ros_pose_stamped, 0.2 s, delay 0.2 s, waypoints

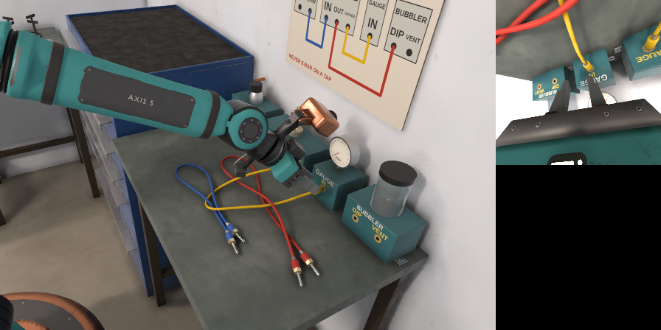R 751 -245 89, 64 -31 -70, 44 90 0, 32. Camera 232 -662 606, 51 62 -59, 79 -61 4
pose: {position: {x: 0.7505, y: -0.2445, z: 0.0888}, orientation: {x: 0.209, y: 0.897, z: -0.087, w: 0.378}}
gripper: {position: 0.0322}

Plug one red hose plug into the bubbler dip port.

pose: {position: {x: 0.7174, y: -0.2723, z: 0.0995}, orientation: {x: 0.400, y: 0.831, z: -0.169, w: 0.347}}
